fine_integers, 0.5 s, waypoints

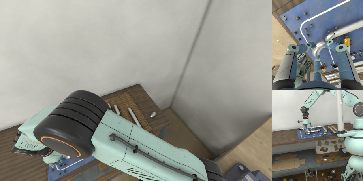R 356 442 867, 5 -4 -100, 61 -79 7, 25, tips 0 -18 146, 19 11 147, -19 10 147. Base. Camera 45 173 1528, 63 -32 -71, -45 -89 0
35593,44248,86651,29174,9981,512,2512,0,-1820,14572,1893,1057,14684,-1930,1014,14695,0,0,0

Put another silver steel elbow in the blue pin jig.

32691,50404,85867,28394,11936,499,1069,0,-1215,14344,737,422,14135,-757,441,14146,1,-4,0
